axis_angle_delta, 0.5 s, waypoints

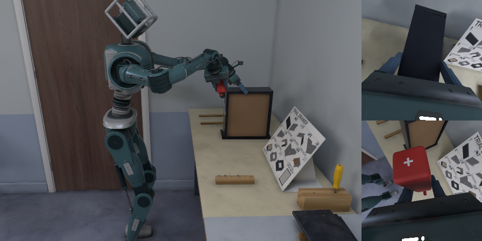R 507 -200 398, 33 45 -83, 93 -30 22, 42. L 685 99 304, 66 -1 -75, -2 -100 0, 95. Base. Camera 283 -1734 829, 1 93 -36, 100 -2 -1

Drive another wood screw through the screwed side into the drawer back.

right position: -0.2 -15.0 -8.2; rotation: 0.41 0.06 -0.91 32.5; gripper: 3.2
left position: -0.1 0.1 0.0; rotation: -0.68 0.70 0.21 0.6; gripper: 8.5
base: 0.0 0.0 0.0
